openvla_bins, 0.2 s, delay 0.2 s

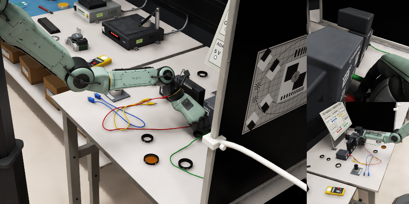R 186 97 1823, 25 65 72, 61 46 -64, 0, tips 23 42 128, 25 66 131, 8 54 76, -13 52 68. Base. Camera 1098, 5 -83 -55

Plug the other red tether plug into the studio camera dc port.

131 127 129 127 137 132 0 128 134 124 129 123 124 128 128 128 128 128 128 128 128 128
